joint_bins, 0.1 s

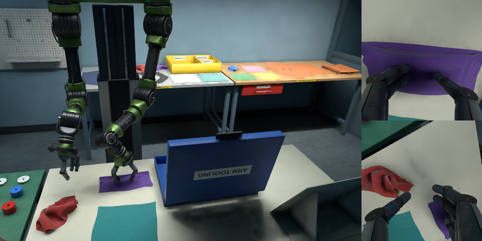R joints -2 -4 106 -15 -64 -157, 500 -231 116, 0 0 -100, -95 32 0, 43, tips 0 -30 145, 12 30 147, -12 30 147. L joints -37 17 63 -31 -105 -54, 463 -1 20, 0 -1 -100, -1 100 -1, 43, tips 0 31 146, 12 -30 146, -12 -29 147. Torso joints 743. Base. Camera 1541 12 864, -87 21 -44, 22 98 3

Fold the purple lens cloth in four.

128 128 128 128 128 128 88 128 128 128 128 128 128 128 128 128 128 128 127 128 129 128 88 128 128 128 128 128 128 128 128 128 128 128 128 128
